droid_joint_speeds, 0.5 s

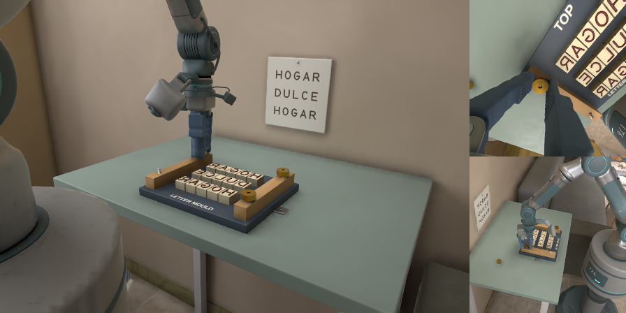R joints 38 35 109 -2 40 -100, 422 -312 57, -7 3 -100, -89 45 7, 26. Torso joints 151. Base. Camera -348 -220 311, 92 -22 -32, -22 -97 2

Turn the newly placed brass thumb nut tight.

[0.01, -0.01, 0.02, 0.21, -0.08, 2.02, 0.83, 0.000, 0.000, 0.000, 0.000]
